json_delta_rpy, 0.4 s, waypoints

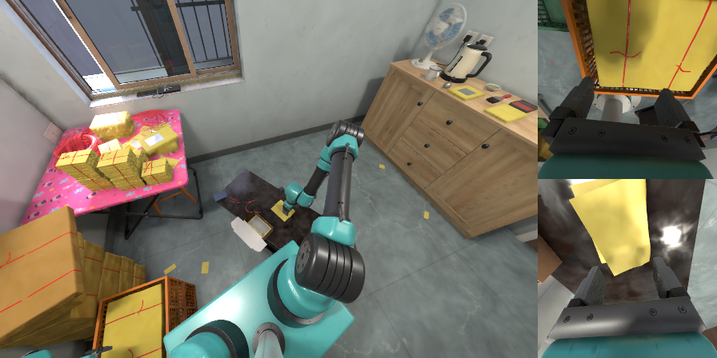R 368 -439 494, -1 4 -100, 18 -98 -5, 73. L 227 528 607, 0 0 -100, 93 -36 0, 94. Camera 30 -42 1492, 48 -34 -81, -58 -82 0

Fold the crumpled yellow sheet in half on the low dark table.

{"right": {"position": {"x": 0.4, "y": -3.7, "z": -2.3}, "rotation": {"roll": 0.1, "pitch": 0.1, "yaw": 0.1}, "grip": 0.53}, "left": {"position": {"x": 0.0, "y": 0.1, "z": -0.1}}}
